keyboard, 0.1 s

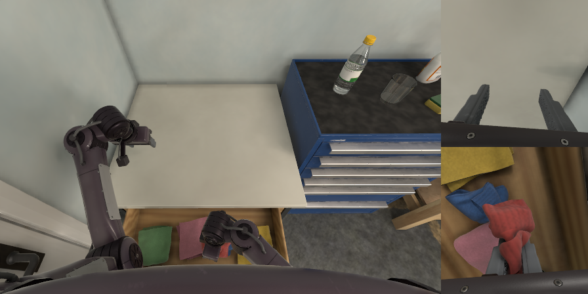R -24 775 130, -7 100 -6, -25 -8 -97, 14. L -271 578 424, 0 93 37, -100 0 0, 66. Base. Head 0 54. Camera 1519, 0 81 58, 100 0 0

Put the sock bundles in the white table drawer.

R> a4 f9 s5 k2 q2 x3
